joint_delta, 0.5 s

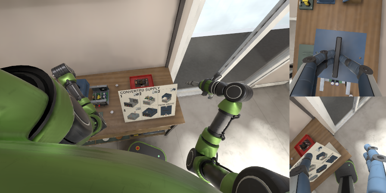R joints 4 5 131 45 -99 112, 523 -161 1239, 42 5 -91, -18 -97 -14, 126, tips 0 -75 146, 12 74 147, -12 74 147. L joints 55 12 99 3 -71 143, 353 686 1093, -21 28 -94, 89 44 -7, 8, tips 0 11 144, 12 -14 146, -12 -14 146. Torso joints 838. Base. Camera 93 24 1824, 43 15 -89, 33 -94 0

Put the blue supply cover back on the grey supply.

R500500501500500500500i500500500m500500500 L339447606390434657492t500481490i500516494m500517493 B500500500
